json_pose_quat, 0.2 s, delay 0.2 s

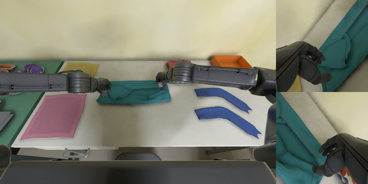R 486 -123 869, 0 0 -100, 96 29 0, 33, tips 13 16 104, 18 62 105, 3 62 105, -10 62 102, -24 64 92. L 444 164 867, 0 0 -100, -97 24 1, 33, tips 13 -17 104, 18 -62 105, 3 -62 105, -10 -63 102, -23 -65 92. Base. Head 0 54. Camera 126 0 1311, 58 0 -81, 0 -100 0
{"right": {"position": [0.486, -0.123, 0.869], "rotation": [0.000, -0.598, -0.802, 0.002], "gripper": 0.033, "thumb": [0.013, 0.016, 0.104], "index": [0.018, 0.062, 0.105], "middle": [0.003, 0.062, 0.105], "ring": [-0.010, 0.062, 0.102], "little": [-0.024, 0.064, 0.092]}, "left": {"position": [0.444, 0.164, 0.867], "rotation": [0.001, 0.616, -0.788, -0.002], "gripper": 0.033, "thumb": [0.013, -0.017, 0.104], "index": [0.018, -0.062, 0.105], "middle": [0.003, -0.062, 0.105], "ring": [-0.010, -0.063, 0.102], "little": [-0.023, -0.065, 0.092]}, "base": [0.000, 0.000, 0.000], "head": [-0.002, 0.948]}

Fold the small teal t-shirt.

{"right": {"position": [0.478, -0.067, 0.876], "rotation": [0.002, -0.482, -0.876, 0.000], "little": [-0.023, 0.064, 0.092]}, "left": {"position": [0.464, 0.182, 0.870], "rotation": [0.000, 0.519, -0.855, -0.001], "middle": [0.004, -0.063, 0.105]}}
